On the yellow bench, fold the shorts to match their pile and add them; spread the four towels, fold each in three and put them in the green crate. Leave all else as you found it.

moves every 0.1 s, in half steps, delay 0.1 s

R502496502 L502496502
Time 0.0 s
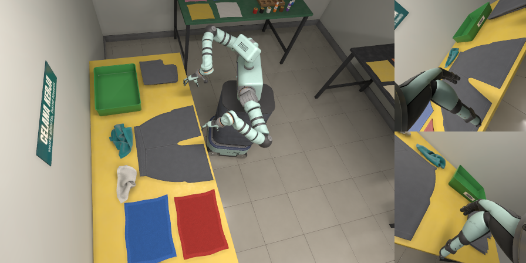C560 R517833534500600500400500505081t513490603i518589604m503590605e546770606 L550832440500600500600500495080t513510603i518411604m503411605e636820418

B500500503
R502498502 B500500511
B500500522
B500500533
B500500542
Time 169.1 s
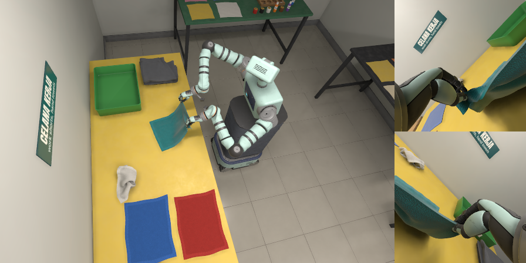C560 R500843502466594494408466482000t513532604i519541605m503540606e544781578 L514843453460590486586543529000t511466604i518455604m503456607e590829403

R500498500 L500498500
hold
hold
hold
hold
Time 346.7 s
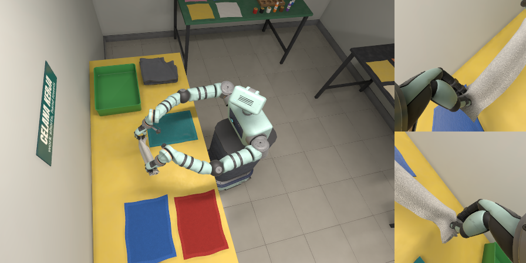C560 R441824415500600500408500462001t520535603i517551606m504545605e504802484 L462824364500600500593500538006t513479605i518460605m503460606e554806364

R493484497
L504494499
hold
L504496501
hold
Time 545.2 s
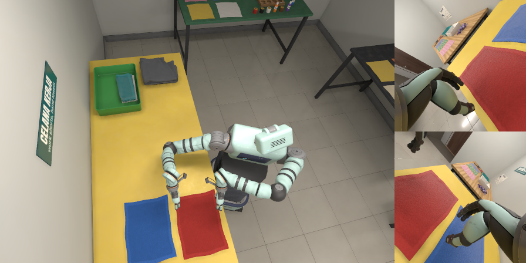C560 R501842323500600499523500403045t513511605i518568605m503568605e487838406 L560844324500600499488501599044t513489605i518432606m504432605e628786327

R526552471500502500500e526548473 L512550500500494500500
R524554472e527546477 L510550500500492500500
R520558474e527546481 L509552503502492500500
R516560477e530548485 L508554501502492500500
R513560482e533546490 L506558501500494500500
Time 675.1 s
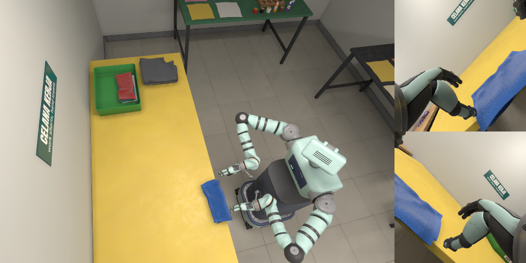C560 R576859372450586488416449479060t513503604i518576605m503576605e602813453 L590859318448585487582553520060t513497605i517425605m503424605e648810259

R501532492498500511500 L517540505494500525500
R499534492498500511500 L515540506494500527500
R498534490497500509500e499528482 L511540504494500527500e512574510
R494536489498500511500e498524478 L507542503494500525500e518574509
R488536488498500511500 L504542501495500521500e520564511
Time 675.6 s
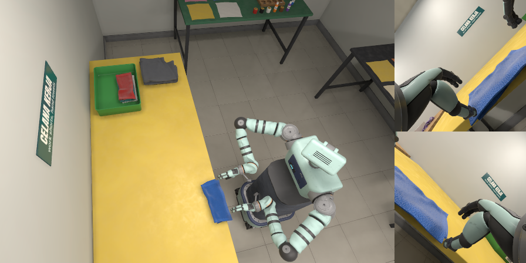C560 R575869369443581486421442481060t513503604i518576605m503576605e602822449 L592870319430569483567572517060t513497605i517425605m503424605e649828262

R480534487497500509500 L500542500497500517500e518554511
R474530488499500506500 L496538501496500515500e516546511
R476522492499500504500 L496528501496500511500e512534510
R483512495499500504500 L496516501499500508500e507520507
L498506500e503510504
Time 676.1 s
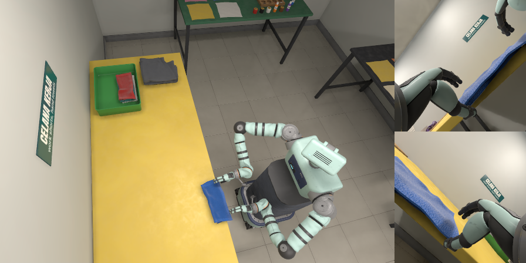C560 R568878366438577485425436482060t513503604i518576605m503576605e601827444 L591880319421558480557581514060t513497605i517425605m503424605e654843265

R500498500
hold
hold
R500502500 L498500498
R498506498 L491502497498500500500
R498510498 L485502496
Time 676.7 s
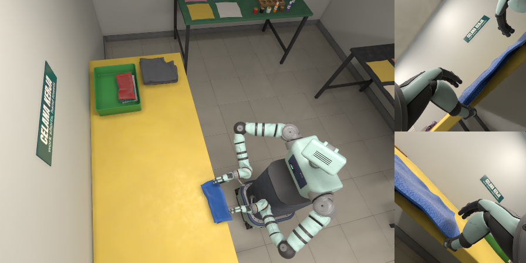C560 R567879366437576485426436482060t513503604i518576605m503576605e601828443 L590881319420557481556582514060t513497605i517425605m503424605e654844265

R496510501 L481502495
R498510500 L479500493500502500500
R500510500 L479498493
R500508500 L479496495
R500504500 L479496495
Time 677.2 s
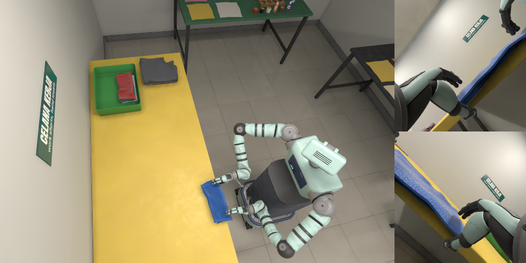C560 R566882365437577485426436482060t513503604i518576605m503576605e602830442 L585882317420557481556582513060t513497605i517425605m503424605e652842266

R500502500 L483496497e498500502
R502502500 L489496498e502504502
L496496499e500502502
hold
hold
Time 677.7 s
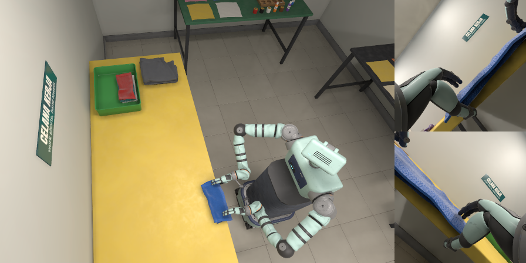C560 R566884365437576485426436482060t513503604i518576605m503576605e602831442 L580882316420557481556582513060t513497605i517425605m503424605e652842266

Lt500497500i500504500m500503500
Lt500495500i500506500m500505500
Lt500495500i500506500m500505500
Lt500495500i500506500m500505500
Lt500496500i500506500m500505500
Lt500496500i500505500m500505500
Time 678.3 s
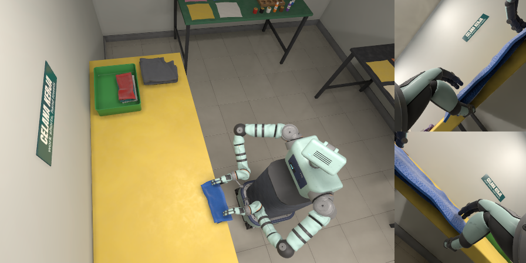C560 R566884365437577485426436482060t513503604i518576605m503576605e602831442 L580882316420557481556582513048t513492605i517432605m503430605e652842266

Lt500496500i500505500m500505500
Lt500496500i500505500m500505500
Lt500496500m500505500
Lt500496500i500504500m500505500
Lt500496500i500504500m500505500
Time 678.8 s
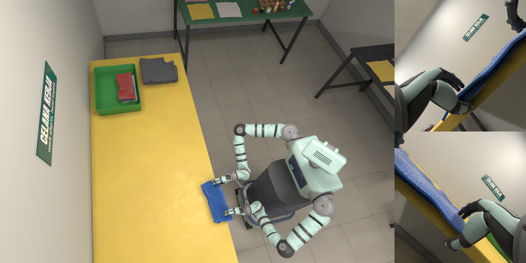C560 R566884365437577485426436482060t513503604i518576605m503576605e602831442 L580882316420557481556582513035t513486605i517439605m503438605e652842266

Lt500496500i500504500m500505500
Lt500495500i500504500m500505500
Lt500495500i500504500m500505500
Lt500495500i500504500m500505500
Lt500495500i500504500m500505500
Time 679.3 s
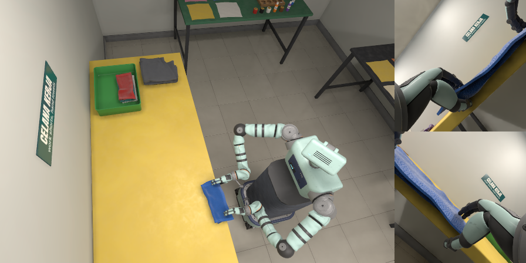C560 R566884365437577485426436482060t513503604i518576605m503576605e602831442 L580882316420557481556582513023t513480605i517445605m503445605e652842266

Lt500495500i500504500m500505500
Lt500495500i500505500m500505500
Lt500494500i500505500m500506500
Lt499494500i500506500m500506500
Lt499492499i500506499m500507499
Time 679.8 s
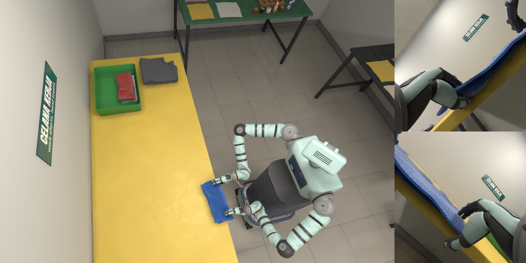C560 R566884365437576485426436482060t513503604i518576605m503576605e602831442 L580882316420557481556582513013t513476605i517449606m503450606e652842266

Lt500496499i500508500m500508499
Li500508499m500503498
Lt500491498i500505498m500505498
Lt500485496i500507497m501506497
Lt501479494i499510495m501508496
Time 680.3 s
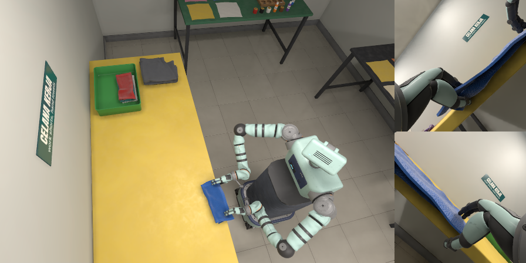C560 R566884365437576485426436482060t513503604i518576605m503576605e602831442 L580882316420557481555582513011t513476606i518453606m503452607e652842266

Lt501480494
L502498500
hold
L502498502
hold
Li500511496
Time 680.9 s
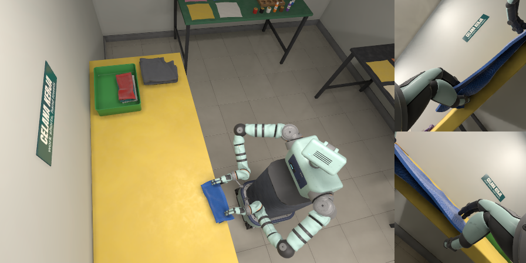C560 R566884365437577485426436482060t513503604i518576605m503576605e602831442 L581882316420557481556582513007t513472605i517453606m504453606e652842266

L502498502
L502496502
hold
L504496501
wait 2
L502496500
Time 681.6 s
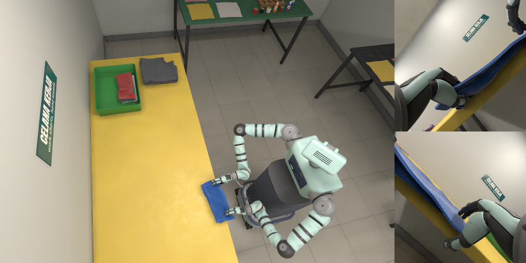C560 R566884365437577485426436482060t513503604i518576605m503576605e602831442 L581881317420557481556582513006t513472605i518453606m504453606e652842266

L504494499
L504494501500498500500
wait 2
L502496502
hold
L502496500
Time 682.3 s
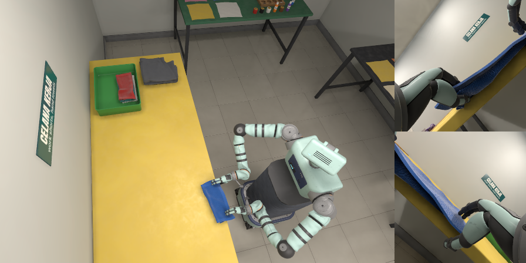C560 R566884365437577485426436482060t513503604i518576605m503576605e602831442 L582881317420557480556582514006t513472605i518453606m504453606e653842266

L502496500
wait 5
R500500502
R500502502
R502502500
R502502500
R502502502
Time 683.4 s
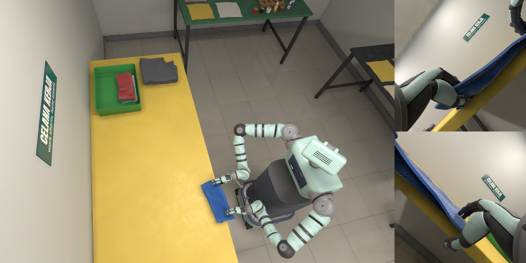C560 R566885365437576485426436482060t513503604i518576605m503576605e602831442 L582880317420557480556582514006t513472605i518453606m504453606e653842265

R502500502500498498500
hold
R502496500500500500500
hold
Rm500499500
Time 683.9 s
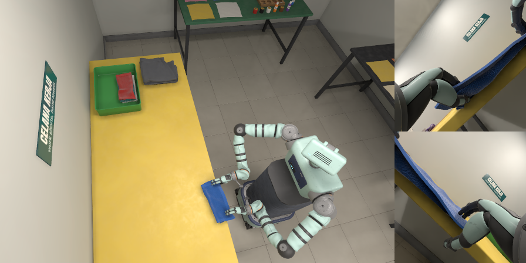C560 R566885365438577484425436481061t513503604i518576605m503576605e602831442 L582880317420557480556582514006t513472605i518453606m504453606e653842265

hold
R500500502
hold
R502500500
R502502500m500499501
Ri499499501
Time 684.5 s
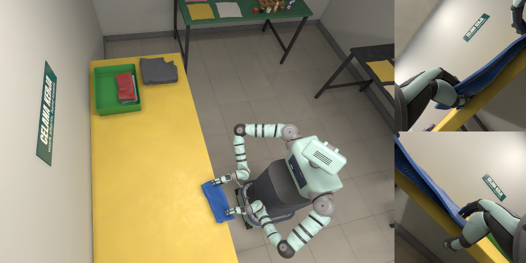C560 R566886365438577485425436482061t513503604i518576605m503576605e602831442 L582880317420557480556582514006t513472605i518453606m504453606e653842265

hold
Rm501498500
Ri500498500
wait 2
R502500502m500498500
R506500501
R511500502
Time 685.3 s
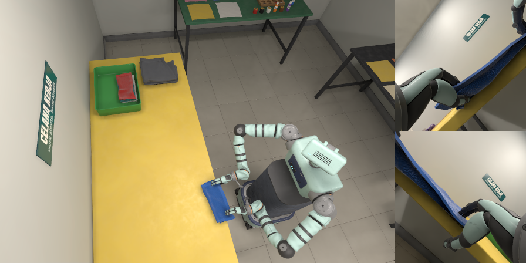C560 R566886365438577484426436482061t513503604i518576606m504576605e602832442 L582880317420557480556582514006t513472605i518453606m504453606e653842265

R515500504
R517500505i500497500
R517500505
R517500503
R517502503m500497499
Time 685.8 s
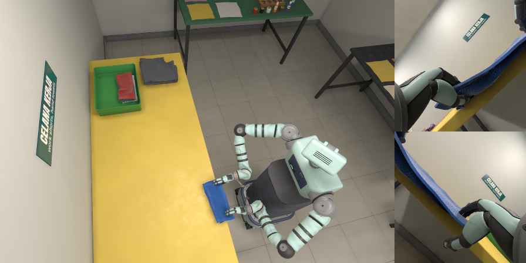C560 R569886366438577484426436482061t513503604i518576605m504576605e603833443 L582880317420557480556582514006t513472605i518453606m504453606e653842265

R515502504
R512500502i500496500
R509500503m500496500
hold
hold
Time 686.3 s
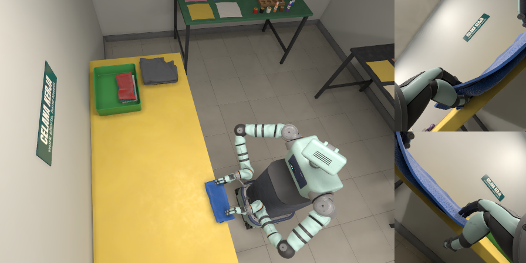C560 R572886367438577484426436482061t513503604i518576605m504576605e604835444 L582880317420557480556582514006t513472605i518453606m504453606e653842265

R502498500498500502500
R502494500497500507500m500497501
R500492500498500511500
R498490500496502515500
R496490499497502517500
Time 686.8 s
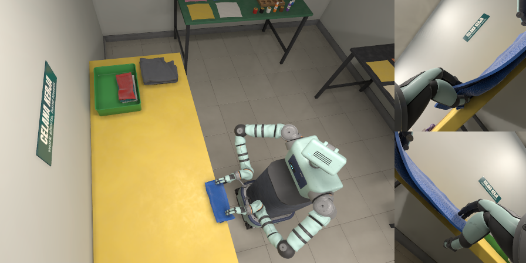C560 R572885367433572483430431483058t513503604i518574605m504573605e605836444 L582880317420557480556582514006t513472605i518453606m504453606e653842265

R494492499497500517500i500501500m500501500
R492492499497500517500i500502500m500502500e506516499
R490492500497500517500m500503500e508518499
R492494499496500513500i500502500e506512497
R496496499497498509500
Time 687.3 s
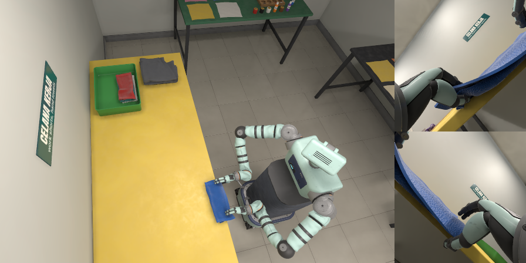C560 R569883366422560481441420486059t513503604i518575605m504575606e606841444 L582880317420557480556582514006t513472605i518453606m504453606e653842265

R498496500
R500496500500500502500
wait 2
Rt500504500i500497500m500497500
Rt500507500i500495500m500495500
Ri500495500
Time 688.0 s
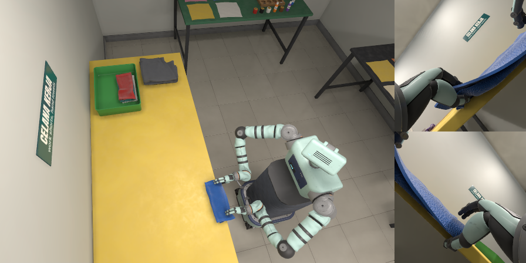C560 R568883366421558481444418486059t513503604i518575605m504575606e607842443 L582880317420557480556582514006t513472605i518453606m504453606e653842265

Rt500506500i500495500m500495500
Rt500505500i500495500m500495500
Rt499505500i500495500m500495499
Ri500495500m500494499
Rt500504500i500495500m500495500
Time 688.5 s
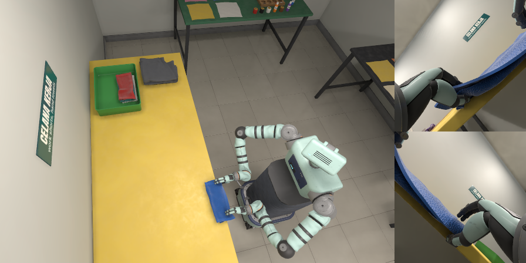C560 R568883366421558481444418486043t513512604i518567605m504567605e607842443 L582880317420557480556582514006t513472605i518453606m504453606e653842265

Rt500504500i500495500m500495500
Rt500504500i500495500m500496500
Rt500504500i500495500m500495500
Rt500504500i500495500m500495500
Ri500495500m500495500
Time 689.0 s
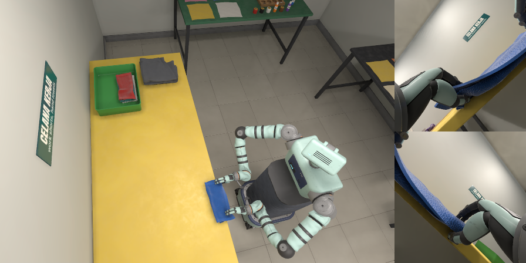C560 R568883366421558481444418486030t513517604i518560605m504560605e607842443 L582880317420557480556582514006t513472605i518453606m504453606e653842265

Rt500504500i500495500m500495500
Rt500504500i500494500m500495500
Rt500504500i500494500m500495500
Rt500505500i500493500m500494500
Rt500505500i500492499m500494499
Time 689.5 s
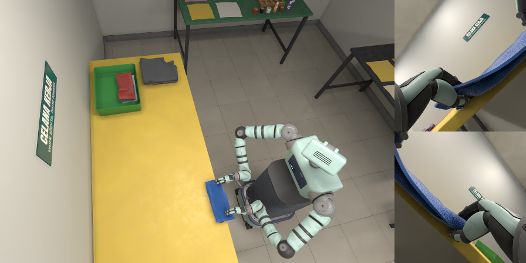C560 R568883366421558481444418486021t513521605i518554606m504554606e607842443 L582880317420557480556582514006t513472605i518453606m504453606e653842265

Rt500505500i500491499m500493499
Rt500506500i500495499m500493499
Rt500506500m500494499
Rt500506500m500493499
Rt500506500m500498499
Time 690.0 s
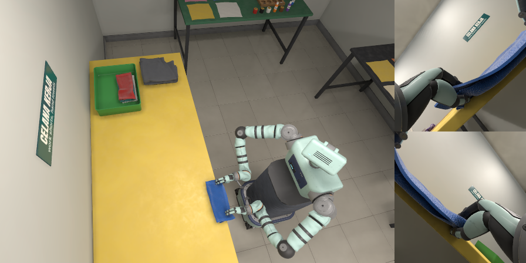C560 R568882366421558481444418486011t513527605i518550606m504550607e607842443 L582880317420557480556582514006t513472605i518453606m504453606e653842265

Rt500507499
Rt500508499
Rt500505499i500495499m500495498
Rt501509497i499491497m500493497
Rt501514495i499487496m500491497
Rt502517494i499486495m500490496
R502498502t501513495i499488496m500491497
Rt501509497i499491497m500493497
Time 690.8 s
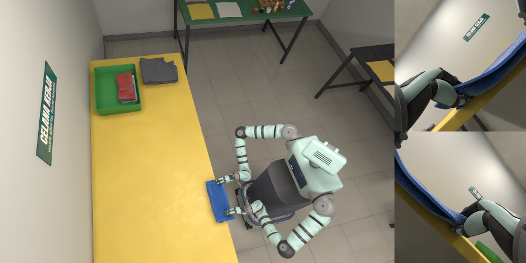C560 R568882366421558481444418486006t513532605i518550606m503550607e607842443 L582880317420557480556582514006t513472605i518453606m504453606e653842265

R502498502
R502496502t501510497m501493497
R502496502498500500500t501511496i499490496
Rt501512496i499489496m501492497
R502496502t502513495
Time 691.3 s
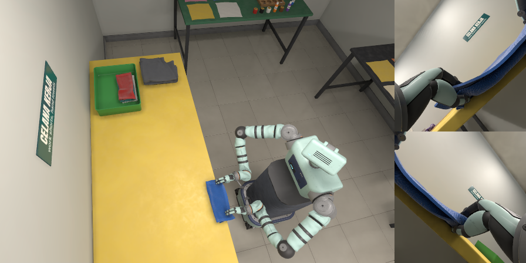C560 R568882366420557480444418487006t512532605i517550606m503550607e607842444 L582880317420557480556582514006t513472605i518453606m504453606e653842265

R504496501t502514495i500488496
R504496501t502515494m500492496
R502496502i499487495
R502496502
hold
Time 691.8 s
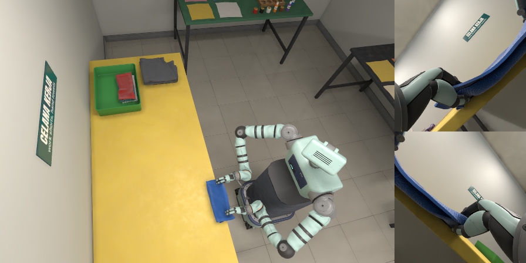C560 R569881366420557480444418487005t512532604i518549606m503549606e607842444 L582880317420557480556582514006t513472605i518453606m504453606e653842265

R502496502
R502494502t502515495
hold
R504494499
hold
hold
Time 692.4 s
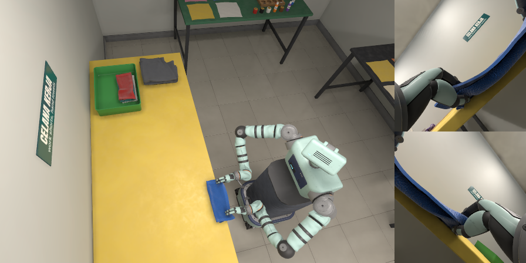C560 R569881366421557480444418487004t512532605i517549606m503549606e607841444 L582880317420557480556582514006t513472605i518453606m504453606e653842265

R502496502
hold
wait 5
R500484500501500494500 L500482500503500493500
R496466499504500487500 L496466499504502485500
R488448498505502483500e481452507 L489450496505502481500e487448482
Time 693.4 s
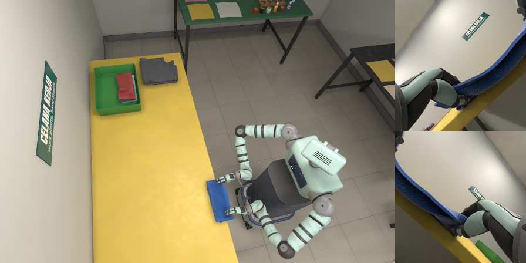C560 R569878366423560481441420486004t512532605i517549606m503549606e606840445 L581878317423561481559580515006t513472605i518453606m504453606e652841265

R481438497506502477500e479438508 L483436495504500477500e485436482
R475434494506500475500e479432508 L475432494504500477500e485432484
R470432493504500477500i500488496e482430503 L468434493506500477500m500508497e484430489
R466434492505500479500e486432500 L466436490504500477500e487432492
R464436492505500481500e489434498 L464436490505500479500e489434496
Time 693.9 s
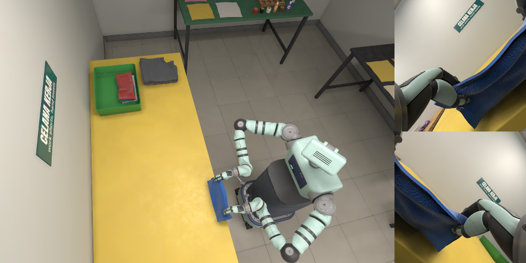C560 R562862365437576485426435482004t512531605i517549606m503549606e601824447 L575863315438577485575564518006t513472605i518454606m504453606e649824260

R462438492505500481500e491438495 L464438490505500481500e490438500
R462440490503500483500e493442493 L462438490503500483500t501482494e490444504
R462440490504500485500 L460440491504500485500e491448506
R460440491504500485500 L460442491504500487500e490452510
R458442491502500488500 L458444491502500488500
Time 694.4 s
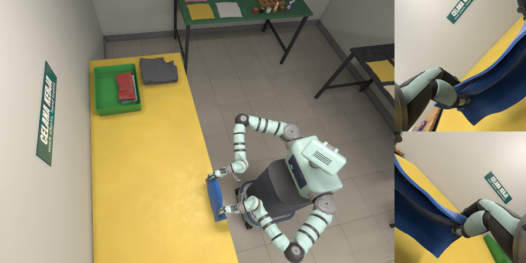C560 R551847362451586488416450480004t512531605i517548606m503548606e599807446 L564847312452587489584550521006t513473605i518454605m504454606e646807260

R456444491502500489500 L456444491502500489500
R454446494501500494500 L454446492501500494500
R454448494501500496500 L454448492501500496500
R452452494501500496500 L452450494501500496500
R450454494 L450454494
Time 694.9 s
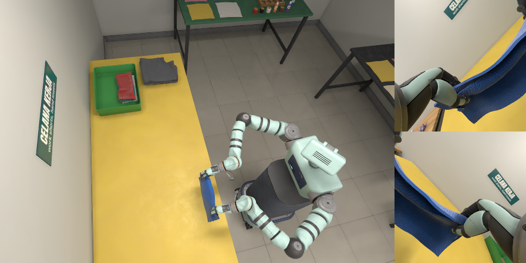C560 R538833359459591490412458479004t512531605i517548606m503548606e599798441 L551833309459591490588542522006t513473605i518455605m504454606e643798264

R450452494500500498500t502517494e499478470 L448454495500502498500
R450454494499500496500 L448454495499502496500
R450454494 L450456494
R451456496502500498500 L450456494502500498500
R449456496 L448456495
